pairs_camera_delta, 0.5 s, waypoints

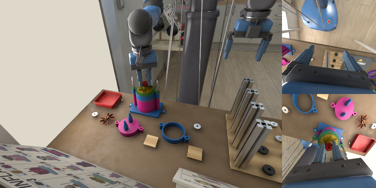R 15 -47 589, 8 79 60, -99 14 -4, 23. L 379 -143 548, 8 80 60, 93 15 -33, 94. Base. Camera 462, -8 -80 -60

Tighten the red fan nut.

R: position x=+0 y=+0 z=+0 rotation rx=+0.4 ry=+4.0 rz=+3.0 grip=+15 | base forward=+0 left=+0 turn_left=+0.0
